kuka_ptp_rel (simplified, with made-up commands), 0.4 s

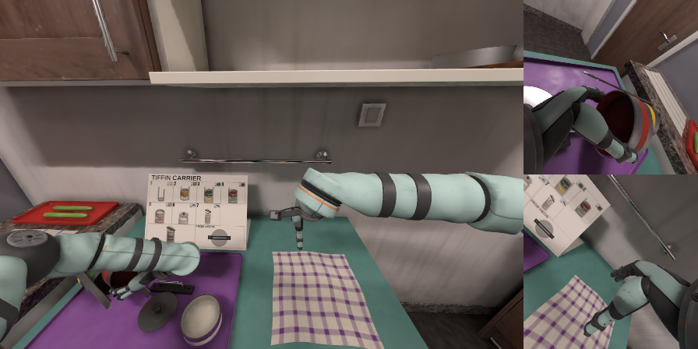R joints 107 54 -81 110 -139 94 -125, 526 -71 246, 0 0 -100, 100 0 0, 81, tips 13 -10 103, 18 89 104, 3 90 105. L joints 89 54 -109 91 117 -140 -42, 502 421 98, 49 85 -17, 79 -35 50, 81, tips 13 12 102, 18 -95 100, 3 -95 101. Torso joints 223. Base. Camera 171 5 578, 90 4 -43, 4 -100 -1

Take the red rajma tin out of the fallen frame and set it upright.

R: PTP_REL {A1 0.28, A2 0.08, A3 0.09, A4 0.06, A5 0.13, A6 0.20, A7 -0.11}
L: PTP_REL {A1 3.75, A2 -0.20, A3 0.07, A4 0.38, A5 4.97, A6 -3.48, A7 1.37}
L: GRIP(79.9)
SET_torso({t1 -1.5})
